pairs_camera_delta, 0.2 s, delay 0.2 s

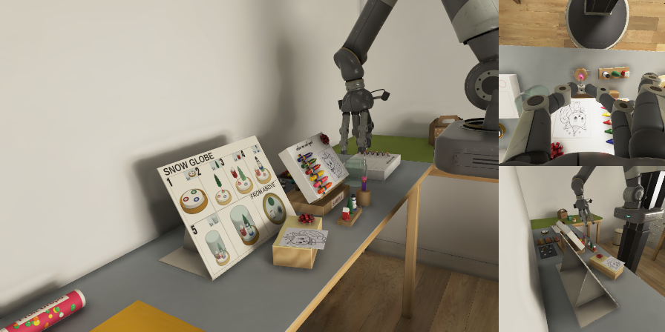R 382 -79 1302, 21 97 15, -59 25 -77, 11, tips 0 -19 176, 30 110 169, 0 15 178, -30 102 173. Camera 518, -6 -96 -27

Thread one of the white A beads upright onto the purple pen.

position x=+0 y=+8 z=+2 rotation rx=+0.0 ry=+0.0 rz=+0.0 grip=-11 thumb thumb_x=+0 thumb_y=+4 thumb_z=-1 index index_x=+0 index_y=+2 index_z=-2 middle middle_x=+0 middle_y=-6 middle_z=-2 ring ring_x=+0 ring_y=+0 ring_z=+0
